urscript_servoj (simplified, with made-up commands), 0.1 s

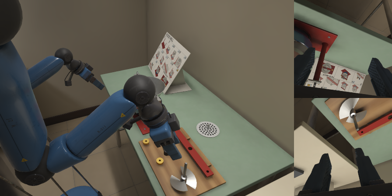R joints 19 -11 139 -8 -103 14, 388 -349 265, 34 -26 -90, 59 80 0, 44. L joints 14 -25 131 6 -72 -10, 397 271 186, 56 4 -83, -6 100 0, 94. Torso joints 801. Base. Camera 107 -618 721, 46 67 -58, 82 -58 -2
right: servoj([0.3244, -0.1867, 2.4189, -0.1347, -1.8047, 0.2530])
right: rq_move(136)
left: servoj([0.2364, -0.4378, 2.2826, 0.0995, -1.2544, -0.1770])
left: rq_move(0)
set_torso([0.801])
set_base([0.000, 0.000, 0.0000])

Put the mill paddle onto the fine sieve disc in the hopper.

right: servoj([0.3278, -0.1891, 2.4217, -0.1332, -1.8045, 0.2505])
left: servoj([0.2356, -0.4413, 2.2860, 0.0993, -1.2536, -0.1764])
